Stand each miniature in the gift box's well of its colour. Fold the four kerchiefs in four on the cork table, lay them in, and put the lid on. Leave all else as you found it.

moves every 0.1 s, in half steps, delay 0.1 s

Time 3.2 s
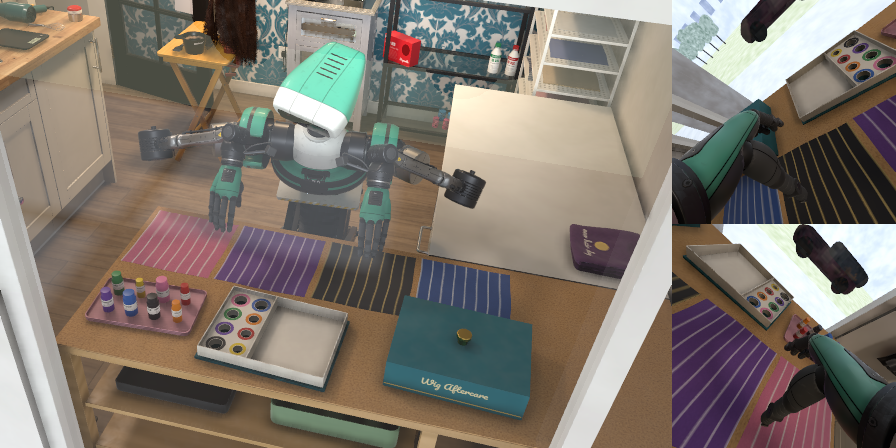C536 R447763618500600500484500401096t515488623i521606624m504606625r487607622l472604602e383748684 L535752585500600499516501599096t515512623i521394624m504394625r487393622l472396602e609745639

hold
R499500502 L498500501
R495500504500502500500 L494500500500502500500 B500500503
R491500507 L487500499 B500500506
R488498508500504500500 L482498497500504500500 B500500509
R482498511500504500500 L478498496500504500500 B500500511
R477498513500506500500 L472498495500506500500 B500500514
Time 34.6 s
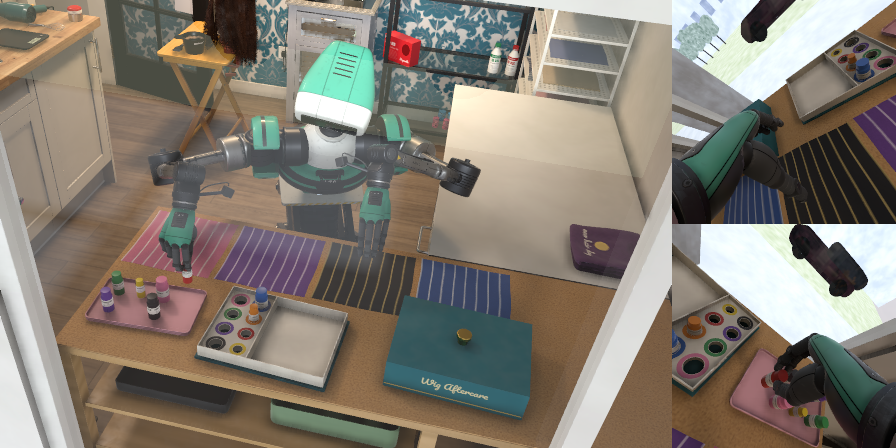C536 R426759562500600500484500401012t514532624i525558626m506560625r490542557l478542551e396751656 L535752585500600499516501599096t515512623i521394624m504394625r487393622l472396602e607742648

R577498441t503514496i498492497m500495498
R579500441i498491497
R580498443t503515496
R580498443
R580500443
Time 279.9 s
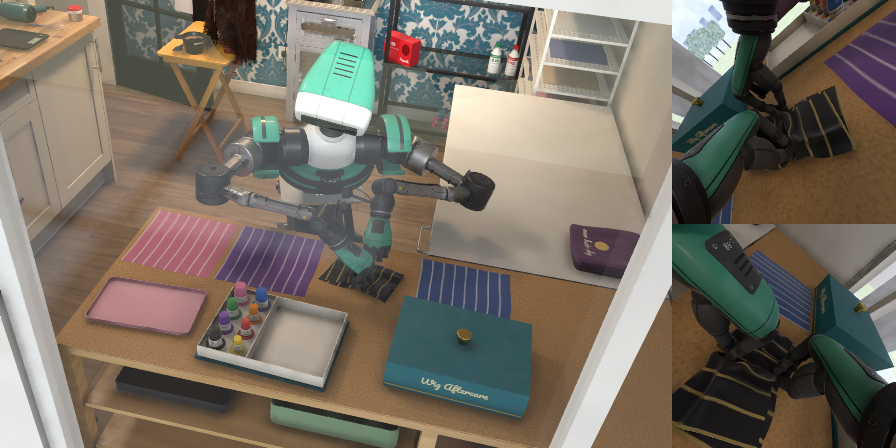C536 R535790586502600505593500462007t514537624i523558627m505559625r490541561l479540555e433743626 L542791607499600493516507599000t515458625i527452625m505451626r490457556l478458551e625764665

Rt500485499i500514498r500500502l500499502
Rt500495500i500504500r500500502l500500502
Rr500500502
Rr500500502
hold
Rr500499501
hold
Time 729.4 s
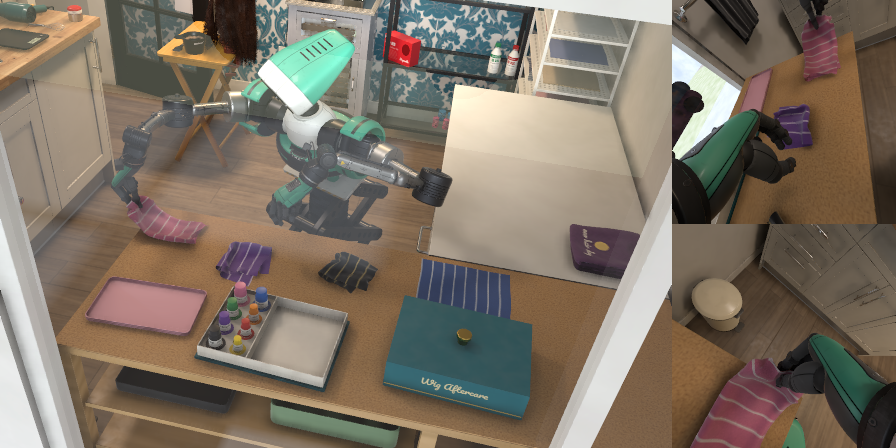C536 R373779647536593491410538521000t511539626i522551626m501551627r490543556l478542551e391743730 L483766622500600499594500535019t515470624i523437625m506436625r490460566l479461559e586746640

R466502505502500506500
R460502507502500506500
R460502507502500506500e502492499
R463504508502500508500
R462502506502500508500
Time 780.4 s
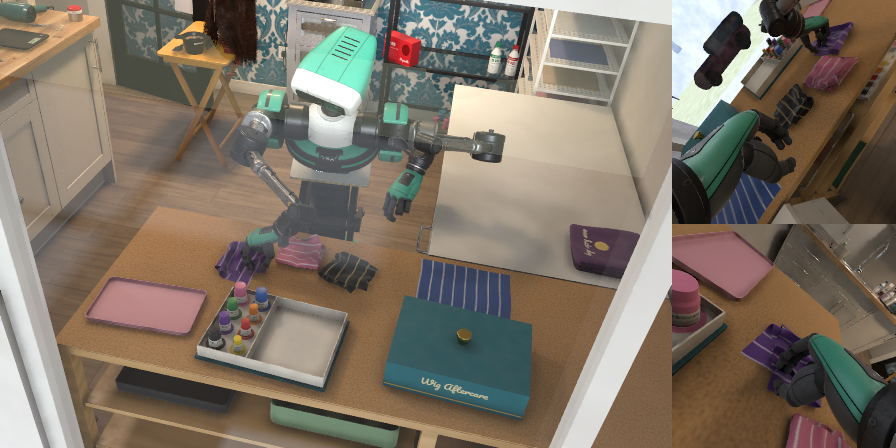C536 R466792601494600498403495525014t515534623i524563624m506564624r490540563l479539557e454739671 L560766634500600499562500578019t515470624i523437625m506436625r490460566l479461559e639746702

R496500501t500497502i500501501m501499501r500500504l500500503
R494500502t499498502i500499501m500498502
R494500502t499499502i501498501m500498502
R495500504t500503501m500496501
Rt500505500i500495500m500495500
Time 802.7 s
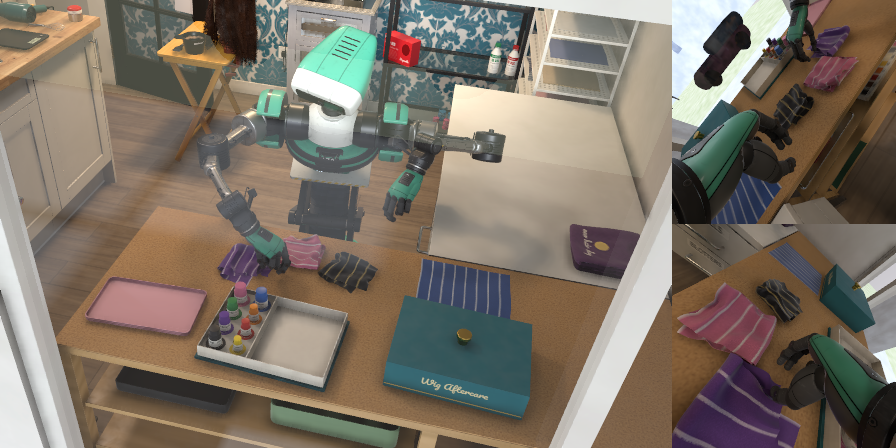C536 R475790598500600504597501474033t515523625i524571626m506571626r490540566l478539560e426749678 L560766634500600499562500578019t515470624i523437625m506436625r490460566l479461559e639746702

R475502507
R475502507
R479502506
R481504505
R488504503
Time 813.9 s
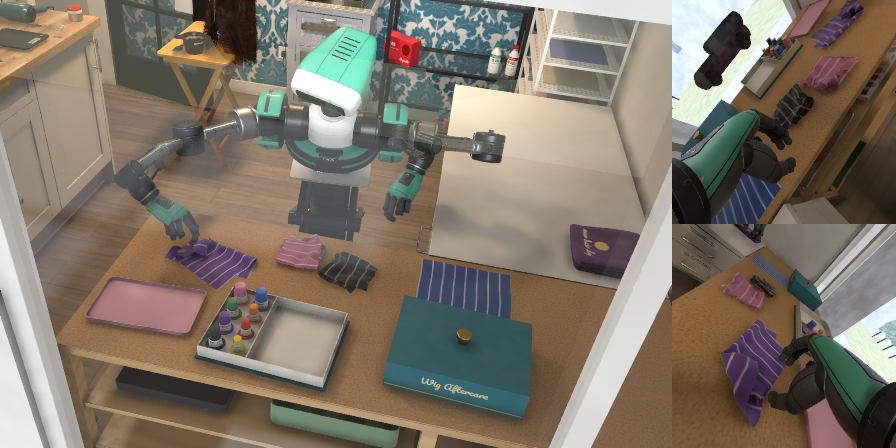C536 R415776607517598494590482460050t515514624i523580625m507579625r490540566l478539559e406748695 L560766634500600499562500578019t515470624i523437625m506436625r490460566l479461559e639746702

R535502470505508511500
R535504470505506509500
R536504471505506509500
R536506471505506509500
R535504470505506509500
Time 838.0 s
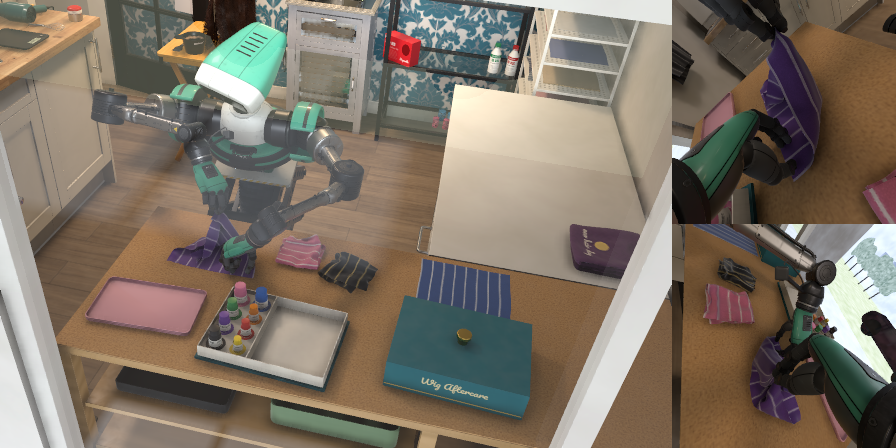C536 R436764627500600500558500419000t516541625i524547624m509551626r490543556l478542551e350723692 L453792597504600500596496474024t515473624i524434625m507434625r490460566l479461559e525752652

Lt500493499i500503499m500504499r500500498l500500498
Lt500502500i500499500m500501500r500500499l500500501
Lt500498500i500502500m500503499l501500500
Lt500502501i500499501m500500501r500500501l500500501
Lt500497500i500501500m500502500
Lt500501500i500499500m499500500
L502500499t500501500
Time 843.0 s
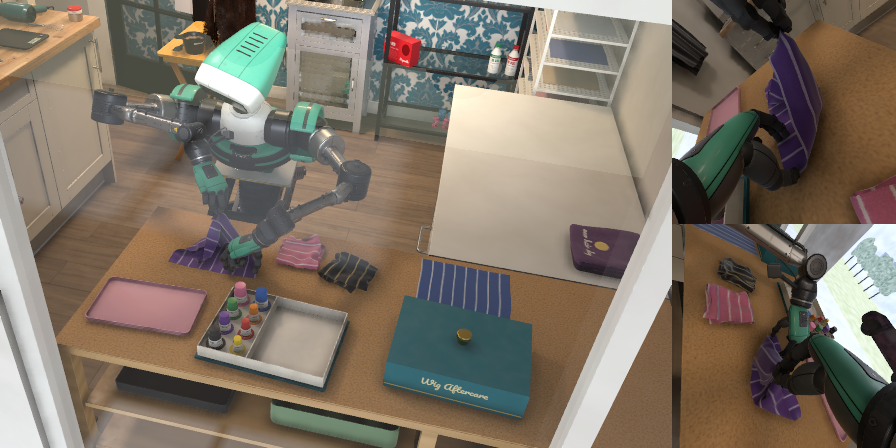C536 R436764627500600500558500419000t516541625i524547624m508551626r490543556l478542551e350723692 L455793598500600502599501484050t515486624i524421625m506421625r490460566l478461559e531753655

L500502500
Lm500499500
hold
Lt500500501
L502502499t500494500i500505500m500506500
L504502501t500489500i500511500m500512500
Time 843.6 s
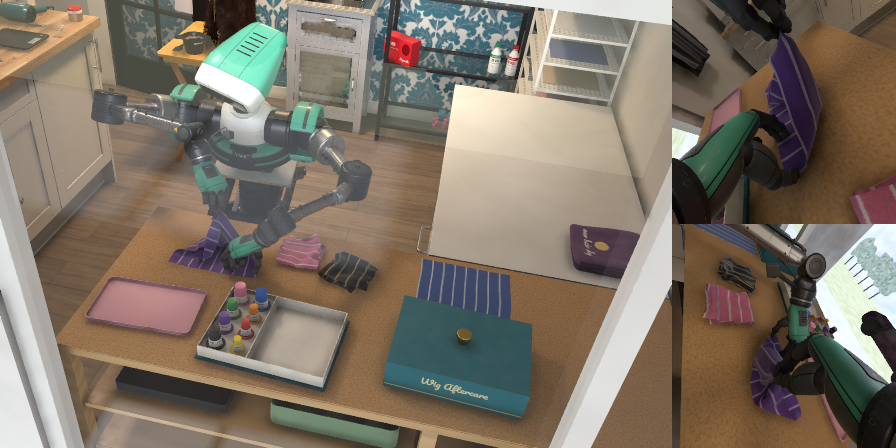C536 R436764627500600500558500419000t516541625i524547624m508551626r490543556l478542551e350723692 L455793598499600502599501484050t515486624i524421625m506421626r490460566l478461559e531753655

L506502500t500488500i500512500m500513500
L506502500t500488500i500507500m500506500
L506504498t500495500i500505500m500505500
L504504499t500494499
L504504501m500503499
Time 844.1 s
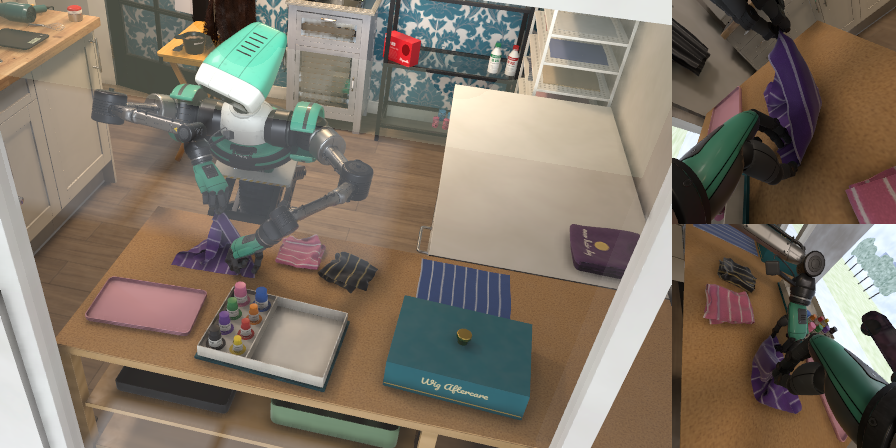C536 R437764627500600500558500419000t516541625i524547624m508551626r490543556l478542551e350723692 L456792598499600502599501484027t515476625i524434625m506434626r490460566l478461559e532753655

L506504500t500490498i499504499m500505498r500500498l501500499
L508504500t501487497i499506499m500507498r500500497l501500497
L508504500t501488497i499506498m500506498r500500497
L506502498t501492498i500503499r500500497l501500497
L504502499t500499500i500501500m500502500r500500497
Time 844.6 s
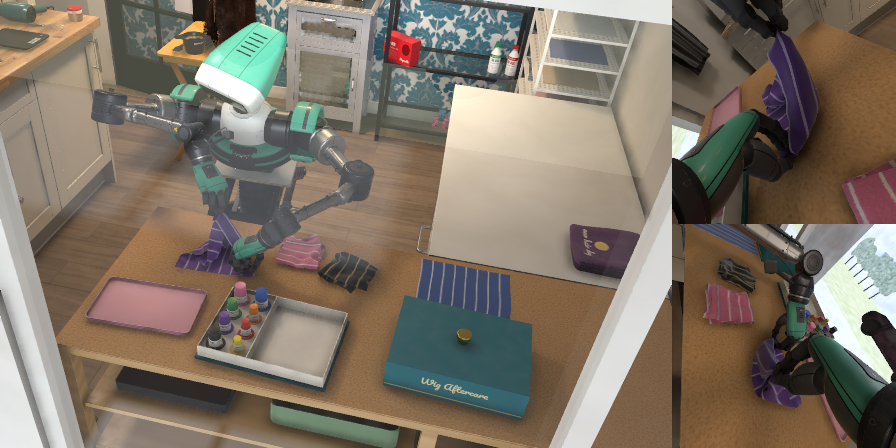C536 R436764627500600500558500419000t516541625i524547624m508551626r490543556l478542551e350723692 L458793598499600502599502484007t516463622i523441624m506440624r490460563l479461557e533754655

Lt500503501i501499501m500500501r500500497l500500498
Lt500505502l500499498
Lr500499499
Ll500499500
Lt499502501r500499501l500500502
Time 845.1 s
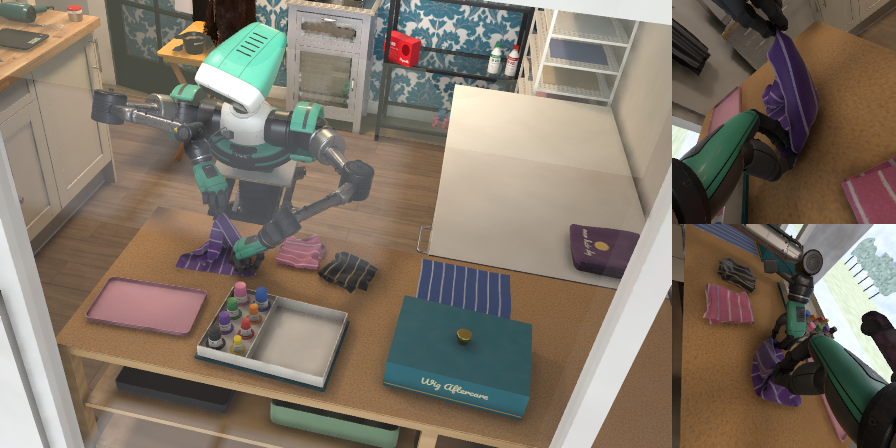C536 R436764627500600500558500419000t516541625i524547624m508551626r490543556l478542551e350723692 L458793598499600502599502484010t516465623i524440625m506440624r490460560l479460554e533754655

Lm500500501r499500502
Lr500500503l500501502
Ll500501502
Lr500500502
R505502505500498500500
R511506509500494500500 Ll501500501
R517512518500490500500 Lr500500501
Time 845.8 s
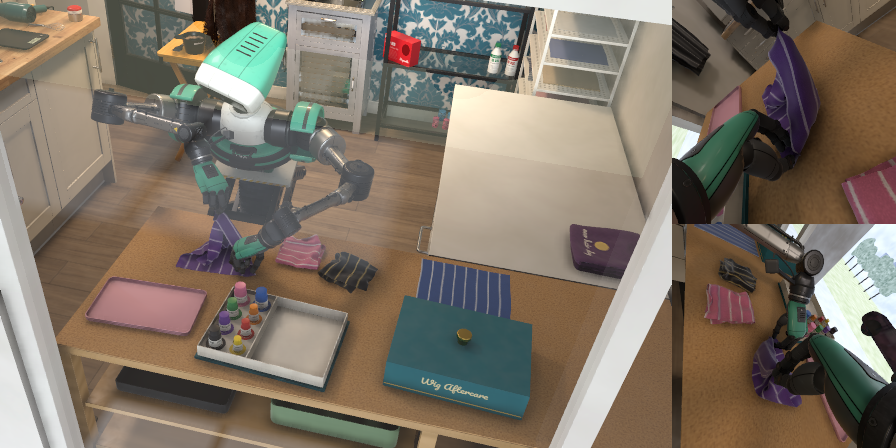C536 R437764628500600500559500419000t516541625i524547624m508551626r490543556l478542551e350723692 L458793598499600502599502484010t515466624i524440625m506441625r490460564l478461557e533754655

R520516521500488500500
R523518525500488500500 Lt500502501
R523520525500488500500e499504498
R523520525500488500500e501502498 Lt500502500e502494501
R521520523500488500500e501502498 Ll500500501
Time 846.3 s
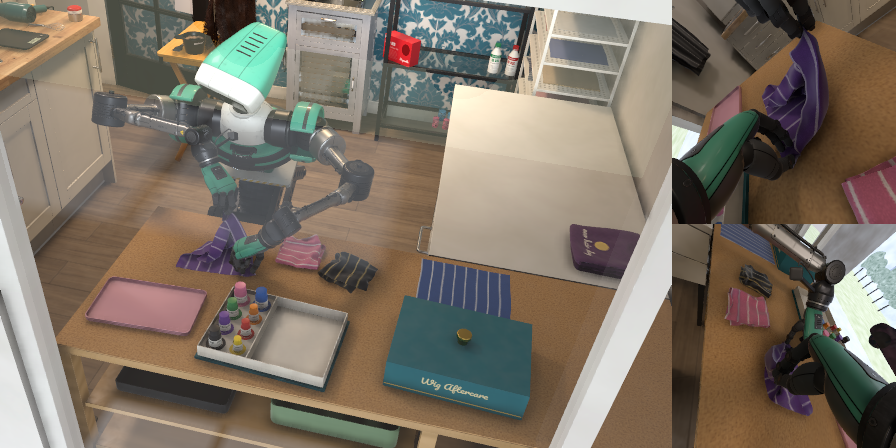C536 R442769633500600500567500426000t516541625i524547624m508551626r490543556l478542551e350725691 L458793598499600502599502484010t515466624i524440625m506441625r490460564l479461558e533754655

R521520523500486500500 Lm500501500
R521524523502486499500
R520526521501486498500
R519524522499486498500
R519526522500486500500
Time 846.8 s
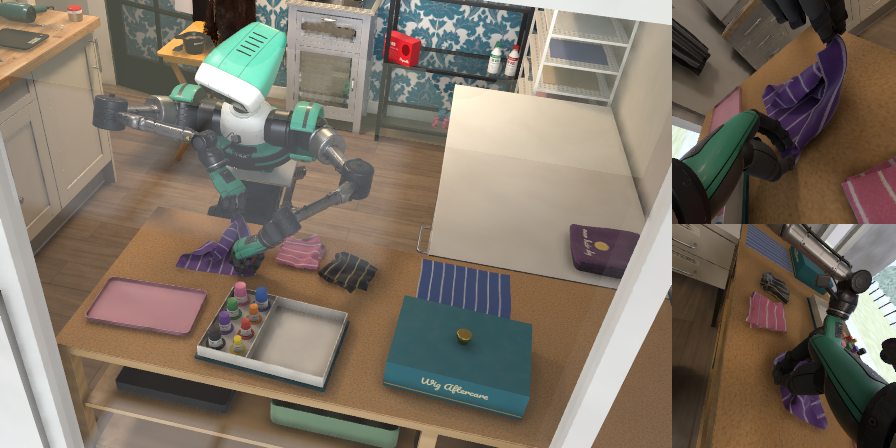C536 R447774639500600500575500434000t516541625i524547624m508551626r490543556l478542551e351727690 L458793598499600502599502484012t515467624i524440625m506441625r490460564l479461559e533753656

R518526520500488500500
R516526519500488500500
R513522517500490500500
R510516512500492500500
R508512508500494500500
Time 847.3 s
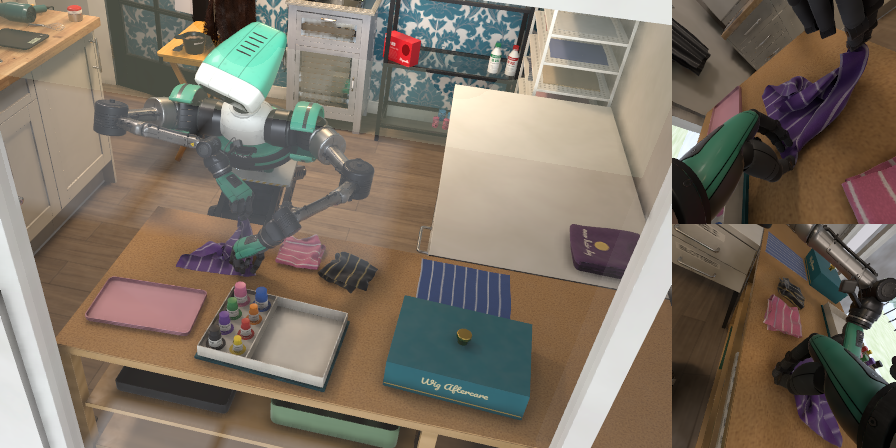C536 R451780644500600500581500442000t516541625i524547624m508551626r490543556l478542551e351730688 L458793598499600502599502484012t515467624i524440625m506441625r490460564l479461559e533753656

R505508505
hold
R500500500
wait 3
L502498499i500500501
L502492499t500502501i500498501m500498501r500500501
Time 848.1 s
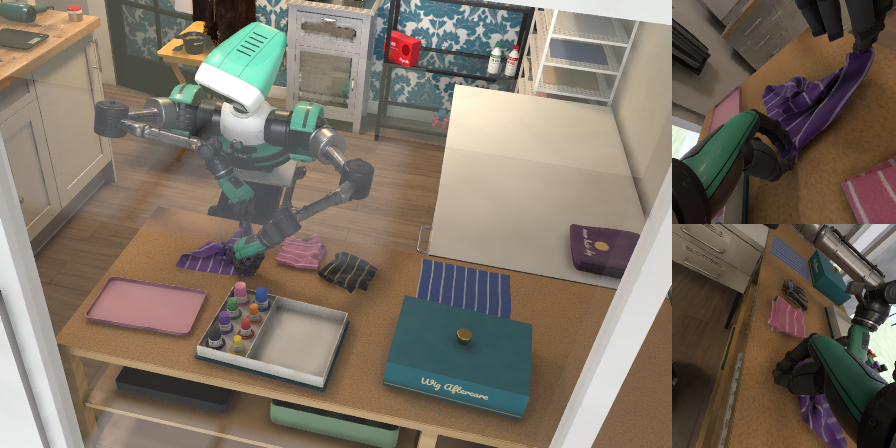C536 R452782644500600500583500444000t516541625i524547624m508551626r490543556l478542551e352731687 L458793598499600502599502484012t515467624i524440625m506441625r490460564l479461559e533753656

L504484499t500506501i500494501m500493501
L504478501t500508500i500491500m500490500r500500501l500500501
L504474501t500507500m500491500
L504474501
L504480499
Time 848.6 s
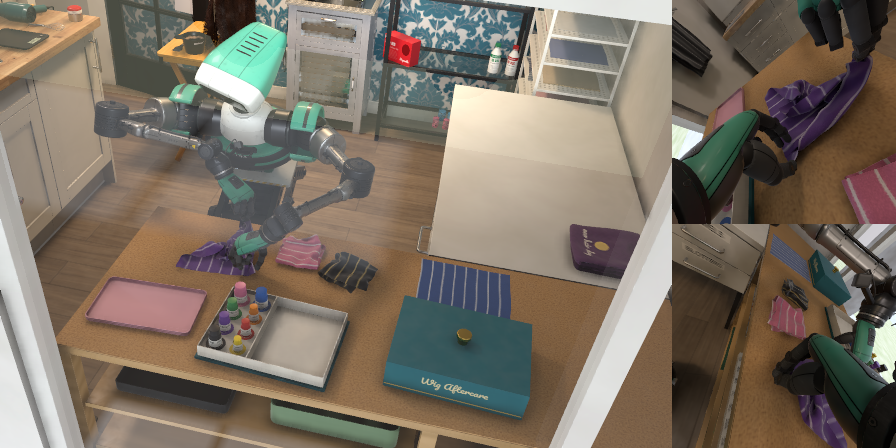C536 R452782644500600500583500444000t516541625i524547624m508551626r490543556l478542551e352731687 L459788598499600502599501484029t515475624i524431626m506431625r490460566l479461560e533752656

L502486499i500499500
L500492500
hold
hold
hold
L502500501501494502500t500497500i500502500m500501500
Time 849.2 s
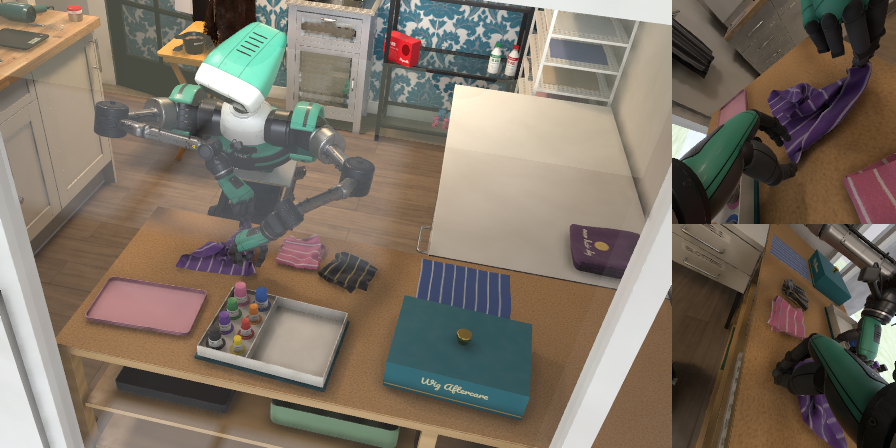C536 R452782644500600500583500444000t516541625i524547624m508551626r490543556l478542551e352731687 L459786598499600502599501484032t515477624i524430626m506430625r490460566l479461560e533751656

L505502503501488502500t500492499i500504499m500503499r500500499l500500498
L510504506499480504500t500497500i500502500m500501500r500500501l501500500
L510506506500476506500t500501500m500501500r500500501
L512508505500474506500l500500501
L509510504502476506500
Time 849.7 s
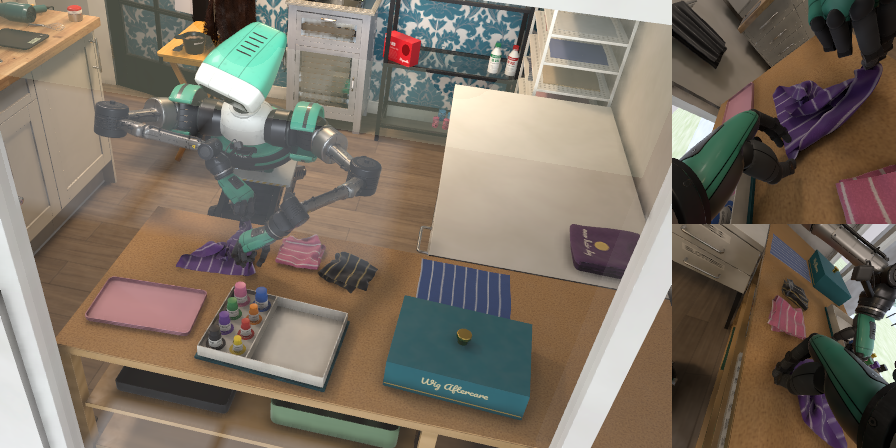C536 R452782644500600500583500444000t516541625i524547624m508551626r490543556l478542551e352731687 L461787598495600501600505498026t515473624i524432625m506431625r490460566l479461560e538752658

L507512504501482504500
L505514503
L501514502
L501514502
L501510502
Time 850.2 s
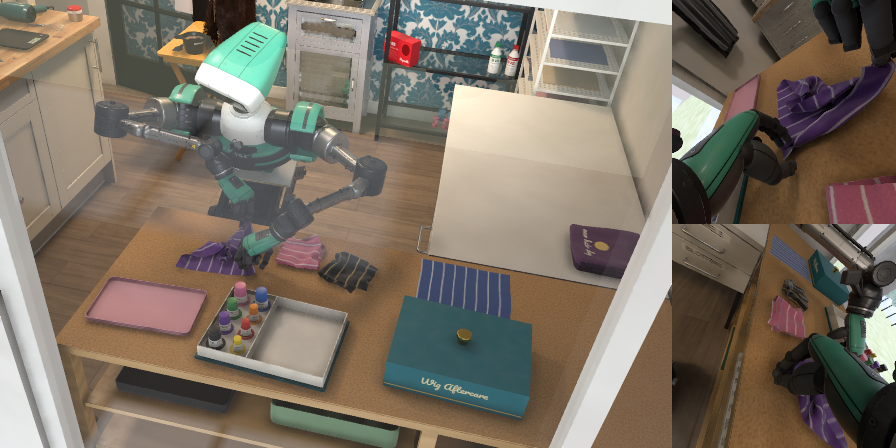C536 R452782644500600500583500444000t516541625i524547624m508551626r490543556l478542551e352731687 L462790599493600501599507509027t515474624i524432626m506432625r490460566l478461560e543753662

L500508500
hold
hold
hold
L498500501t500497500i500503500m500502500
L496502501t500495500i500506500m500505500
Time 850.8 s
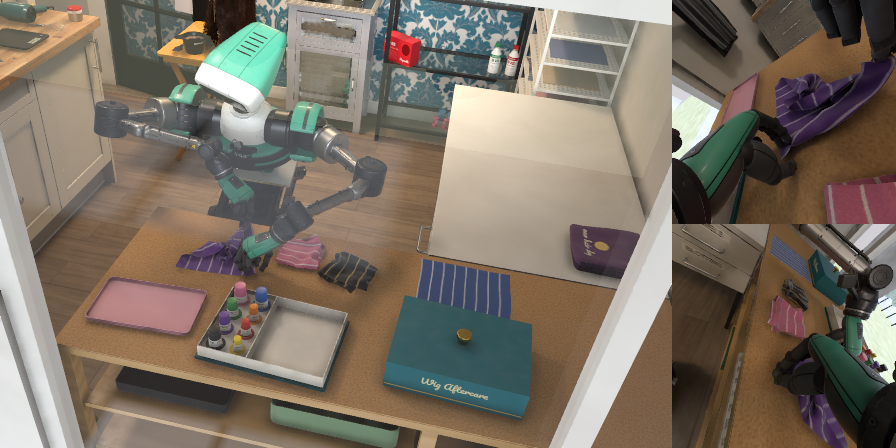C536 R452782644500600500583500444000t516541625i524547624m508551626r490543556l478542551e352731687 L462792599493600501599507509027t515474624i524432626m506432625r490460566l478461560e543754662

L494502500
L494500500499500502500t500496500i500506500m500505500
L494500500t500496500i500506500m500505500
L496500501t500496500i500506500m500505500
L494500502t500496500i500506500m500505500e499494498
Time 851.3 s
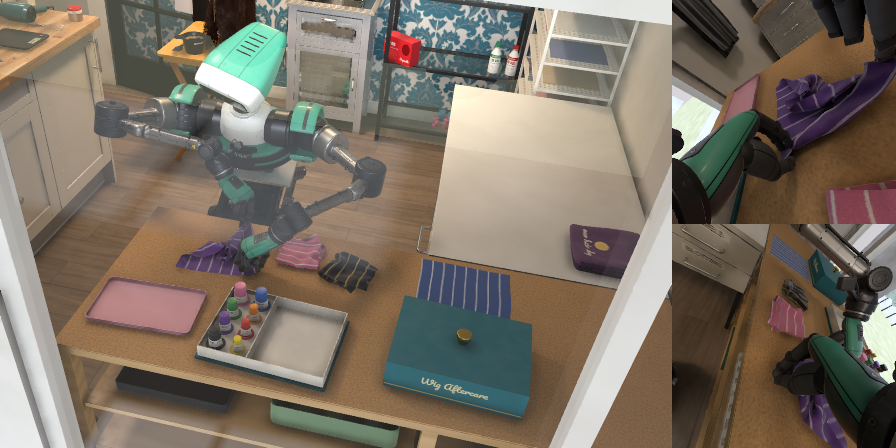C536 R452782644500600500583500444000t516541625i524547624m508551626r490543556l478542551e352731687 L460792599492600501599508508012t515468624i524441626m506439625r490460566l478461560e543754661

Re501494502 L494498500501500502500t500496500i500506500m500505500e499494498
L494498500t500496500i500506500m500505500
L494498500t500495500i500507499m500505500
Lt500495500i500506498m500505500
L498500501t500495500m500505500
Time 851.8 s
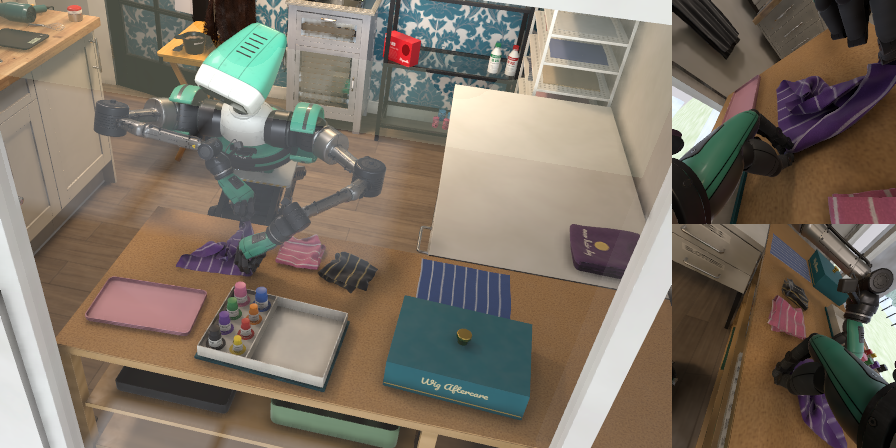C536 R452782644500600500583500444000t516541625i524547624m508551626r490543556l478542551e352730687 L459792599491600501599509508000t515462625i524450626m506447625r490460566l478461560e542754661

Lt500494500i499503499m500505500
Lt500493499
Lt500492499m500504499
Lt501492498i498503499m500504498r500500499
Lt501487496i498505498m499507496r500500497l500500498
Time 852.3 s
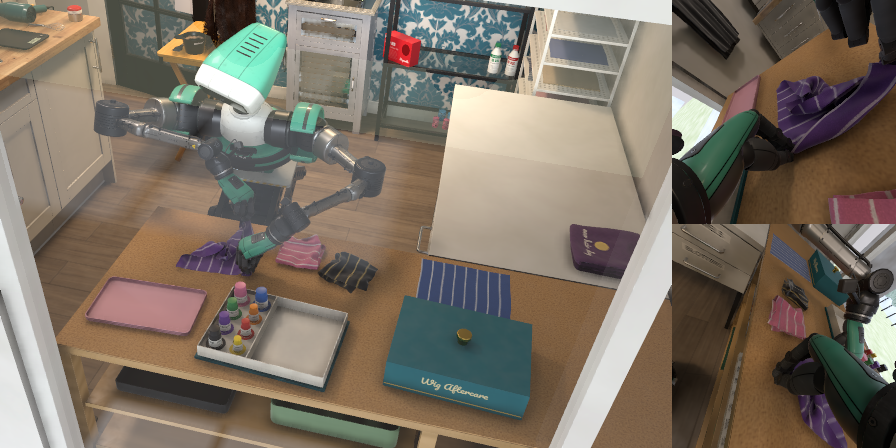C536 R452782644500600500583500444000t516541625i524547624m508551626r490543556l478542551e352730687 L459792599491600501599509508000t514460626i525451625m506450627r490460566l478461560e542754661

Lt502481494i497509497m499510495l501500497
Lr500500497
Lr500500497l501499497
Lt502477491i496510496m498511494r500500497
L500496500t503474490i496510496r500500497l500500498
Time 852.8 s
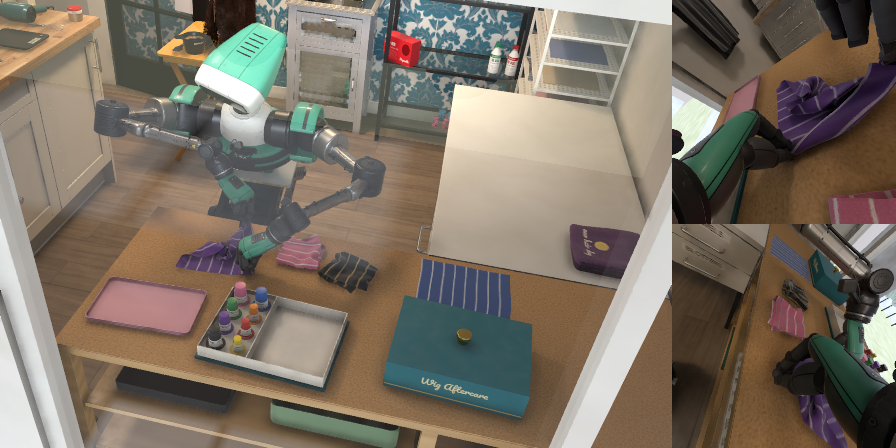C536 R452782644500600500583500444000t516541625i524547624m508551626r490543556l478542551e352730687 L459792599491600501599509508000t514459626i525452625m507451626r490460562l479460556e542754661

L500492500r500500497l500500498
L500484500l500500498
L500480500r500499497l500499498
L501476502m497512493l500499498
L499474502
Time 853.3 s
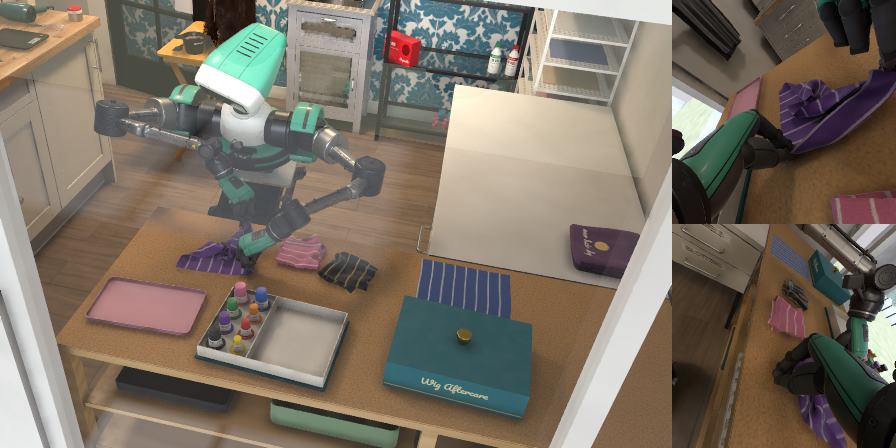C536 R452782644500600500583500444000t516541625i524547624m508551626r490543556l478542551e352730687 L459789599491600501599509509000t514459626i525453625m508451626r491459558l479460553e542753661

L499472504r499499499l500499499
L501474504l500499499
L501480504r499499499
L501486502r500498499
hold
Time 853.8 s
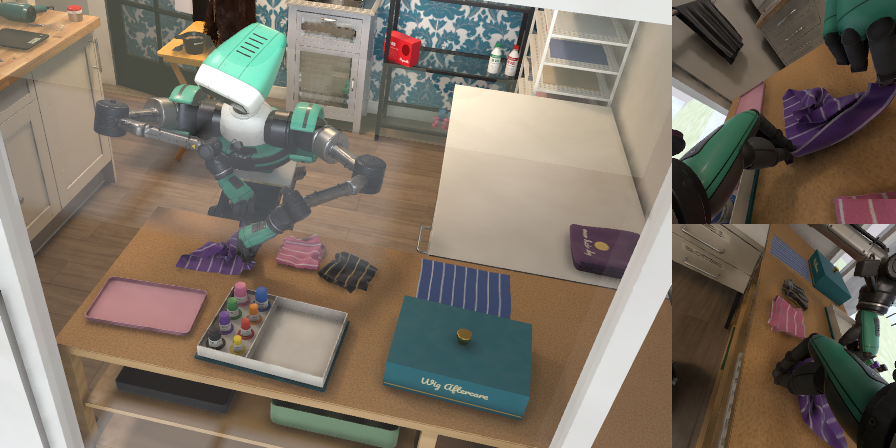C536 R452782644500600500583500444000t516541625i524547624m508551626r490543556l478542551e352730687 L459783599491600501599509509000t513456625i525453625m504451627r490458556l478458551e542751661

L500498500
hold
hold
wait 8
R494496502500502500500 L498494501500498500500
R485492500500506500500 L496488499499496498500
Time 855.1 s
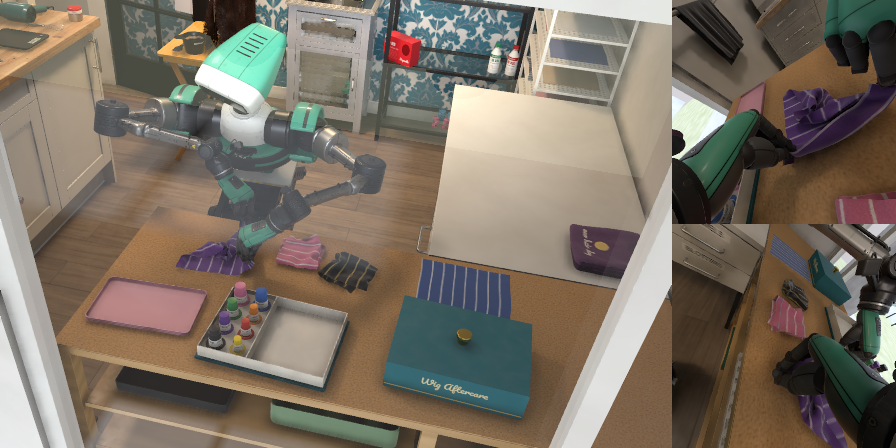C536 R452782644500600500583500444000t516541625i524547624m508551626r490543556l478542551e352730687 L459783599491600501599509509000t513456625i525453625m504451627r490457556l478458551e542751661

R477486498500510500500 L492480500499494496500
R472482497500512500500 L490474501498494494500
R467480495500512500500 L489470499500492494500
R463478494500514500500 L489466497500490494500e488474495
R460474490500514500500 L487466497500490494500
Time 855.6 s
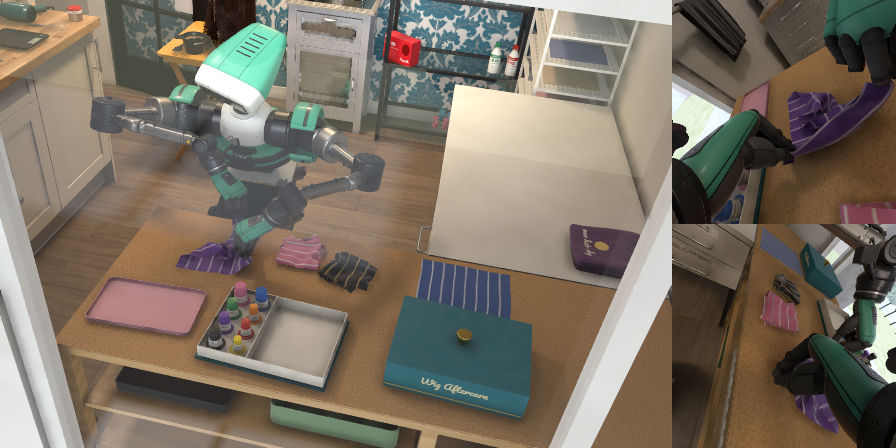C536 R446779644500600500578500437000t516541625i524547624m508551626r490543556l478542551e348729691 L457778599494600500599506513000t513456625i525453625m504451627r490457556l478458551e540748660

R458472489501514502500 L485462500498492494500
R457474487501514502500 L485464500500492494500
R456472485500516500500 L487462497500490494500
R454470484500518500500e482488526 L485460500501484496500
R450466483500522500500e481486528 L485456500499478498500
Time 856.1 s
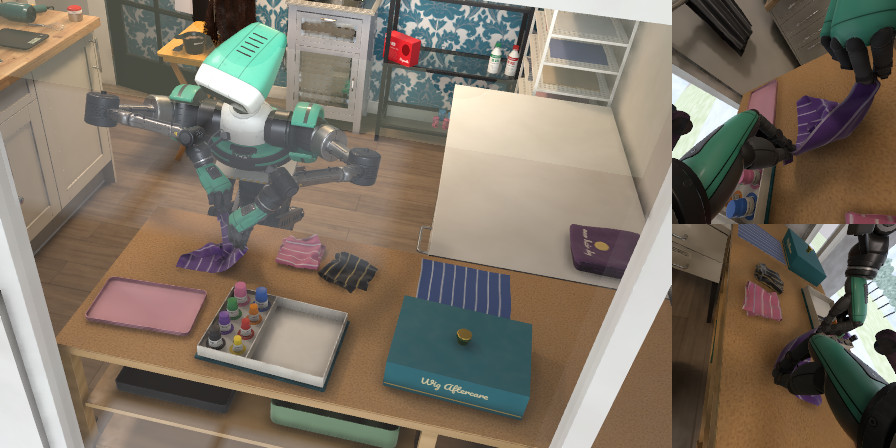C536 R436772640500600500569500428000t516541625i524547624m508551626r490543556l478542551e342728697 L454769599499600500598500521000t513456625i525453625m504451627r490457556l478458551e536743658

R447464480501522502500e484488525 L484454500498474501500
R446462476500522500500e487490522 L483450498498474501500
R443466472501522502500e487494520 L484454500500474500500
R446462471500522500500e490492517 L483450498500476500500
R464474481500514500500e496494509 L488466501500484500500
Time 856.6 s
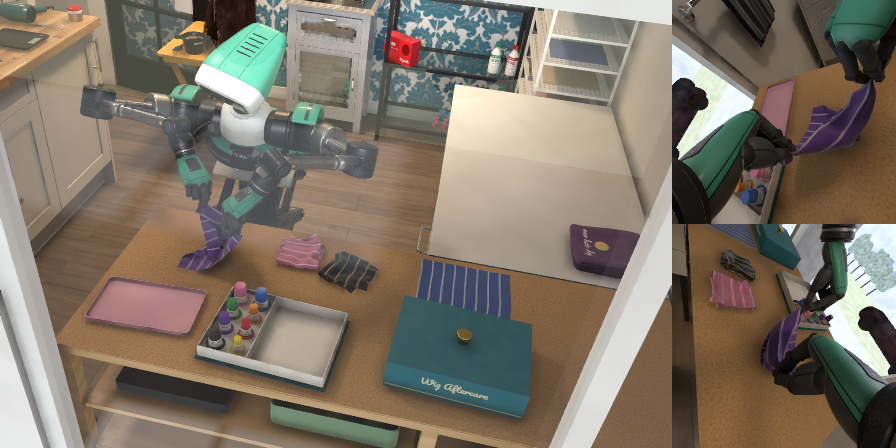C536 R422764635500600500555500416000t516542625i524547624m508551626r490543556l478542551e338725703 L450758598500600500591500541000t513456625i525453625m504451627r490457556l478458551e534736658

Rm497488494
hold
hold
hold
hold
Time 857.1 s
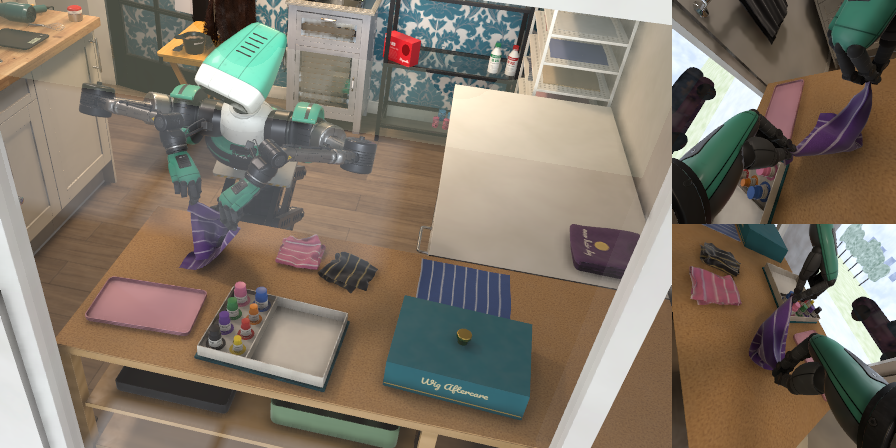C536 R418761632500600500549500413000t516542625i524548625m509552626r490543556l478542551e338724704 L449754598500600500588500548000t513456625i525453625m504451626r490457556l478458551e533734658

R478484489500510500500 L492480502500490500500
R458470474500518500500 L484464500500480500500
R443460468500524500500 L478452502500472500500
R446462469500526500500 L478456504500472500500
R448464469498528501500 L479456506500470500500e478462504
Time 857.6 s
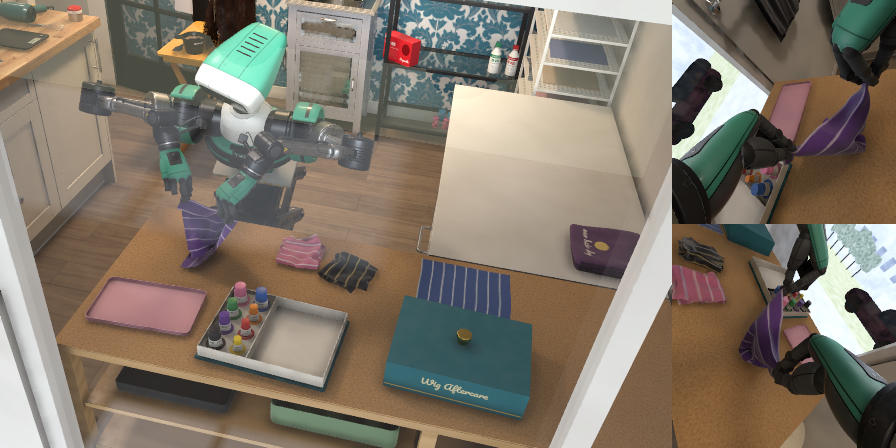C536 R411756628500600500540500408000t516542625i524548625m509552626r490543556l478542551e337724705 L446749598500600500582500557000t513455625i525453625m504451626r490457556l478458551e530731658

R451464466498528501500 L479458506500470500500
R451464466501528502500 L477458506500470500500
R452464468501528502500e514478498 L474460505499470498500
R456468469500526500500 L474462505499470498500
R458470470498524501500 L475466507500474500500
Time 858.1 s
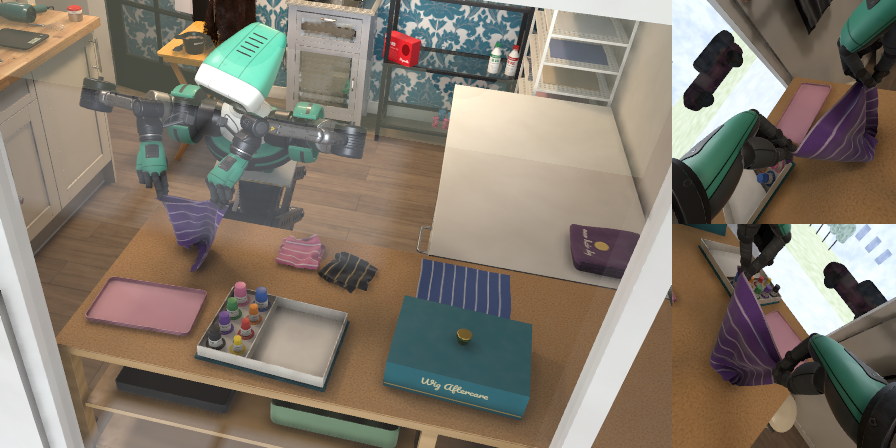C536 R398747620500600501517501401000t516543625i525548625m509551626r490543556l478542551e339720706 L441738600500600500565500576000t513455625i525453625m504451626r490457556l478458551e524722659

R466476474498520501500 L479472508500478500500
R474480480499516502500 L485480506500482500500
R481484483501512502500 L487482506498486501500
R481484484500512500500 L489484505500488500500
R487490489500508500500 L492488502499492498500
